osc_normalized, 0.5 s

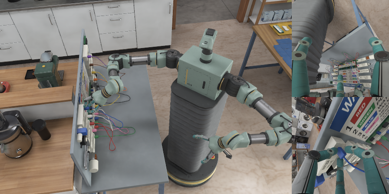R 614 -441 394, 56 -55 -62, -44 44 -78, 24, tips 0 -16 146, 19 10 146, -19 10 146. L 383 231 286, -2 -53 -85, 88 39 -27, 142, tips 0 82 147, 71 -41 147, -71 -41 147. Base. Camera 1109 422 1491, -52 -43 -74, -61 80 -4

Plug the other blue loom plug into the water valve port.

[-0.004, 0.003, -0.001, 0.000, 0.000, 0.000, 0.66, 0.000, -0.017, 0.022, 0.000, 0.000, 0.000, 0.000, 0.000, 0.000, 0.001, 0.002, -0.001, 0.000, 0.000, 0.000, -1.00, 0.000, 0.000, 0.000, 0.000, 0.000, 0.000, 0.000, 0.000, 0.000, 0.000, 0.000, 0.000]
